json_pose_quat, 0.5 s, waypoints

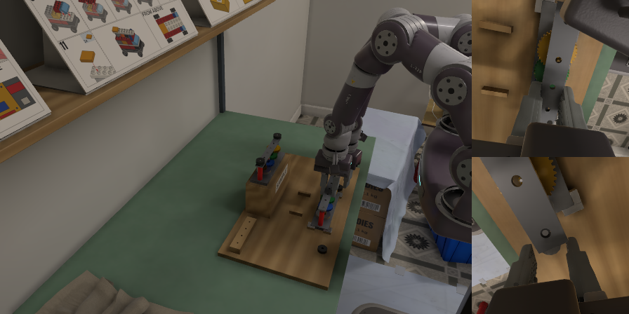R 355 -115 51, 0 0 -100, 97 -24 0, 35. L 370 7 94, 0 0 -100, -100 -2 0, 21. Base. Camera 253 937 789, 34 -77 -54, -91 -40 -1
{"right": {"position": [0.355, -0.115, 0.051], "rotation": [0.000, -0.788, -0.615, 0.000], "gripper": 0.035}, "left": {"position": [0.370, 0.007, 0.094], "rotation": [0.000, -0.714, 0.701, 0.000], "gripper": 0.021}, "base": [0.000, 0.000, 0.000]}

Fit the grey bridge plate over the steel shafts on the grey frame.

{"right": {"position": [0.356, -0.115, 0.051]}, "left": {"position": [0.370, 0.007, 0.083], "rotation": [0.002, -0.715, 0.699, 0.001], "gripper": 0.000}}
